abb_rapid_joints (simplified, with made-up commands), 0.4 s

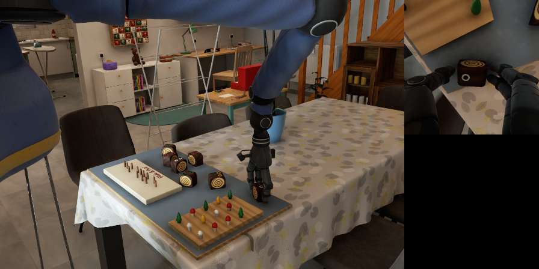R joints 84 53 -122 88 -53 -3 93, 726 -485 45, 0 0 -100, 84 54 0, 73, tips 0 -48 177, 15 47 178, -15 47 178. Torso joints 888. Camera -398 -737 670, 87 36 -34, 37 -93 -4
MoveAbsJ [83.7,52.6,-122.0,88.0,-52.6,-3.1,92.9], v10, fine, tool0;
g_MoveTo 72.9;
Set_thumb [0.0,-48.4,176.6];
Set_index [15.2,47.0,177.8];
Set_middle [-15.2,47.0,177.8];
Set_torso [888.2];

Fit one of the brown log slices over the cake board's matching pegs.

g_MoveTo 60.6;
Set_thumb [0.0,-41.7,176.6];
Set_index [15.2,40.4,177.9];
Set_middle [-15.2,40.4,177.9];
